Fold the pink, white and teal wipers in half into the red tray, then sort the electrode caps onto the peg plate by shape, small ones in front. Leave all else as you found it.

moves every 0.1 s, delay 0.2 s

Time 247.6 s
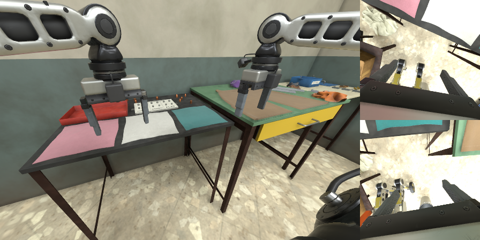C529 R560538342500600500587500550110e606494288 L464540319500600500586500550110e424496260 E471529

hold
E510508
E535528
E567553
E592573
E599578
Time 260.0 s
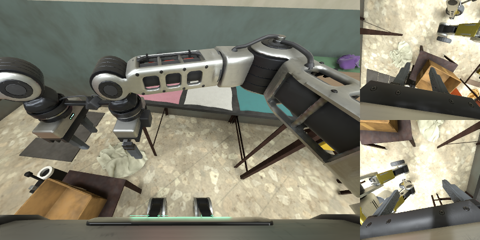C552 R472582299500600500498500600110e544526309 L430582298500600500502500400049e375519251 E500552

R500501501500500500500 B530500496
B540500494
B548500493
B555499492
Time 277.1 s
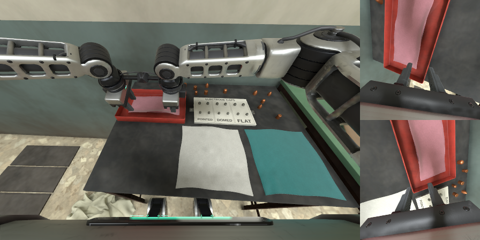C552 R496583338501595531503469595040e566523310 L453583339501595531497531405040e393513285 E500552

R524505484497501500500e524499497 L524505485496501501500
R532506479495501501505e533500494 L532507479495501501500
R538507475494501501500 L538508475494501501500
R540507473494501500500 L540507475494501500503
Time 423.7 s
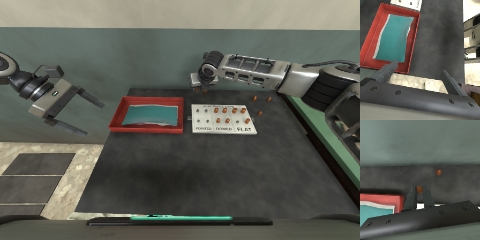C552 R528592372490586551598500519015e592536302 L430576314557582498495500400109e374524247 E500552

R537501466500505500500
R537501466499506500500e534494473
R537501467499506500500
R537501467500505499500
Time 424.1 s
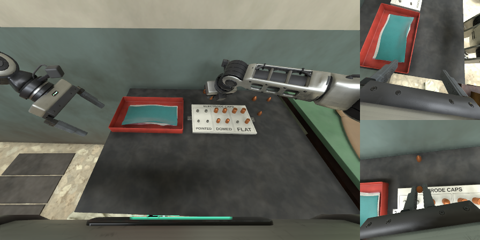C552 R542592360493585552599500512015e608535291 L430576314557582498495500400109e374524247 E500552

R537502466500505499500
R537501466499505500500
R535501469499505500500
R526506477500504500500
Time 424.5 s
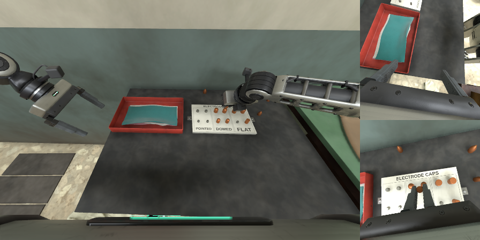C552 R558593346498585552600500504015e621533276 L430576314557582498495500400109e374524247 E500552

R516512486500503500500
R507515494
R502515498
R500512500
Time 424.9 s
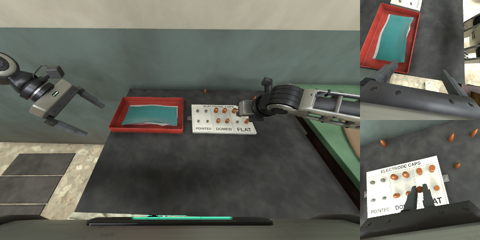C552 R568597337500586552600500499015e626533268 L430576314557582498495500400109e374524247 E500552

R500508500
R500504500
hold
hold
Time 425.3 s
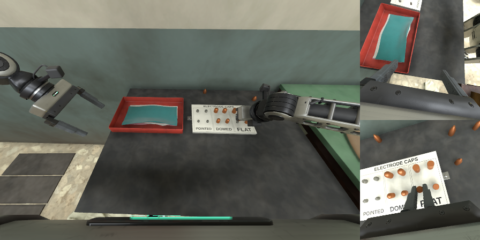C552 R568600337500586552600500499015e625535268 L430576314557582498495500400109e374524247 E500552

hold
R500502500
R500504499
R500506499
R500506499
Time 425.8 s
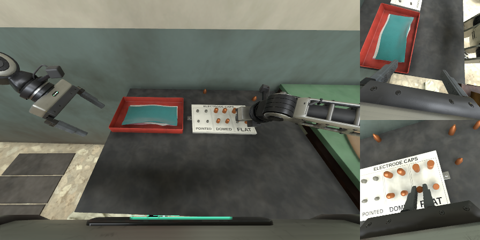C552 R568601337500586552600500499015e625535268 L430576314557582498495500400109e374524247 E500552

R500506500
R500506500
R500506500
R500505500
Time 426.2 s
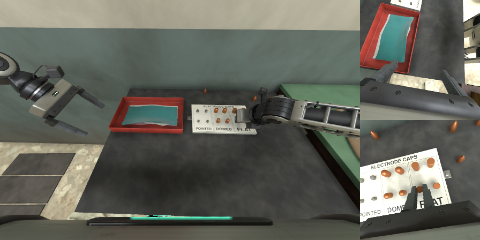C552 R568604337500586552600500499015e625536268 L430576314557582498495500400109e374524247 E500552

hold
hold
R500501500499500500510
R500500500499500500509
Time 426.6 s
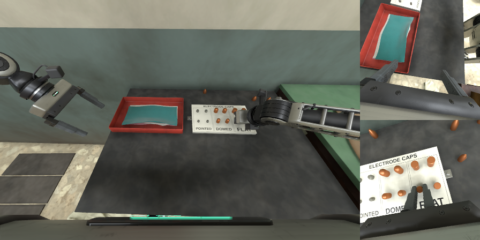C552 R568605337500585552600500499015e625536269 L430576314557582498495500400109e374524248 E500552

R500497500500500500500
R500492500
R500485500
R500479500e502489499
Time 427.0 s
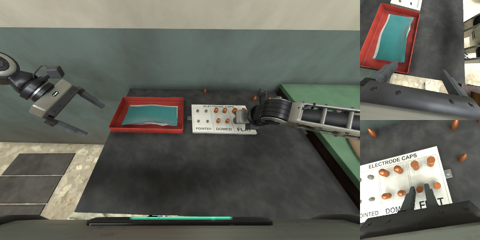C552 R568603337500586552600500499024e625536268 L430576314557582498495500400109e374524247 E500552

R501475501
R505476502
R519484509500502500500
R534493516500505500503
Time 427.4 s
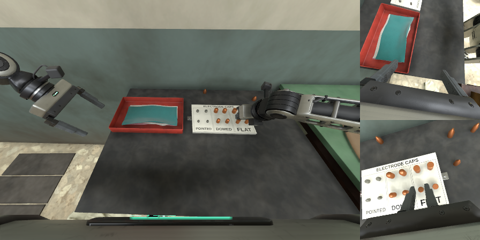C552 R569595337500586552600500499024e626532267 L430576314557582498495500400109e374524247 E500552

R542499519500506500500
R544501519500505500500
R545501520500505500500
R543502519500505500503
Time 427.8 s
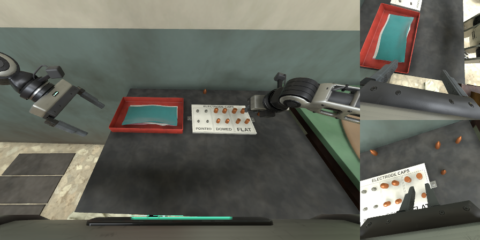C552 R583592343504586551600500493027e628530262 L430576314557582498495500400109e374524247 E500552

R534507515500504500500
R523513510500503500500
R511519505
R504523502
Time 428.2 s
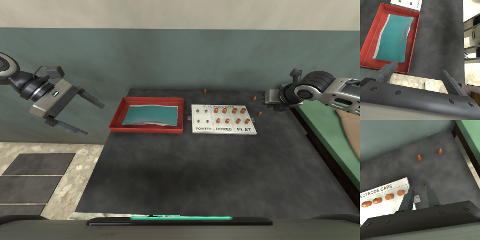C552 R599595351507586551599501486030e628530261 L430576314557582498495500400109e374524247 E500552

R501524500
R500522500
R499516500e498502505
R500510500
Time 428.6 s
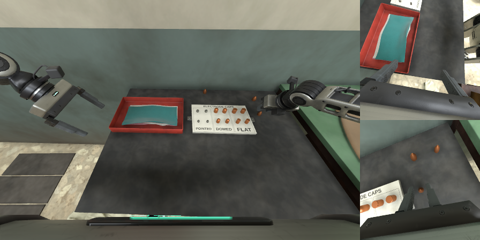C552 R601605352507586551599500486030e627533263 L430576314557582498495500400109e374524247 E500552

R500504500
hold
hold
R500500500
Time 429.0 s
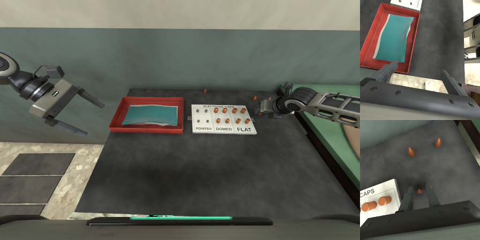C552 R601608352507586551599500486030e627533264 L430576314557582498495500400109e374524247 E500552

R500500500500501499470
hold
R500500500500500500500
hold
hold
